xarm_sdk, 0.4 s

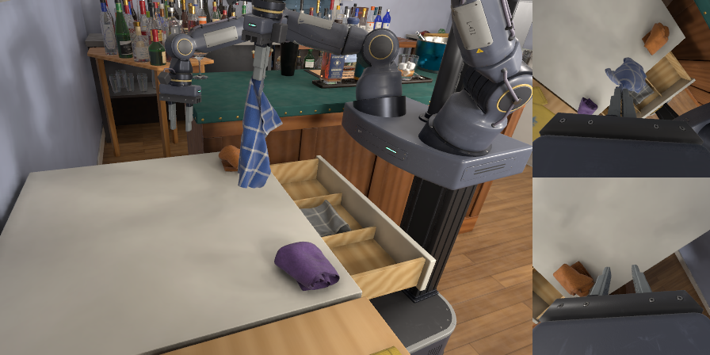R 659 -307 917, 9 13 -99, 82 -57 0, 37. L 520 -53 1120, 8 -8 -99, -80 -60 -1, 2. Base. Camera 837 680 1301, -37 -79 -49, -91 41 4
right.set_servo_cartesian([659.2, -307.5, 917.4, 179.9, -9.0, 55.1])
right.set_gripper_position(288)
left.set_servo_cartesian([519.9, -53.4, 1120.1, -179.1, -6.2, -53.0])
left.set_gripper_position(15)
base.move(0.0, 0.0, 0.0)

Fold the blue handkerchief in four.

right.set_servo_cartesian([659.6, -307.7, 917.1, 179.9, -9.0, 55.1])
left.set_servo_cartesian([528.9, -41.6, 1084.1, -176.4, -4.2, -49.0])
left.set_gripper_position(23)
base.move(-0.2, 0.0, 0.0)
